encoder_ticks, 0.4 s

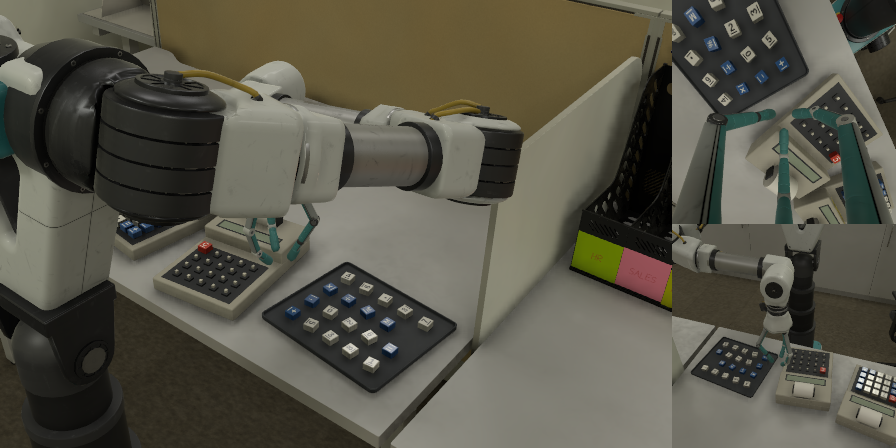R joints 74 23 -97 118 69 -86 -18, 439 38 75, 0 0 -100, -41 91 0, 29, tips 0 -21 199, 18 10 199, -18 10 199. Torso joints 378. Camera -344 -670 821, 67 50 -55, 61 -79 1
2893,2311,947,3386,2836,1075,1846,29,0,-21,199,18,10,199,-18,10,199,378

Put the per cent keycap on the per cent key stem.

2876,2485,955,3426,2822,1105,1830,29,0,-21,199,18,10,199,-18,10,199,378
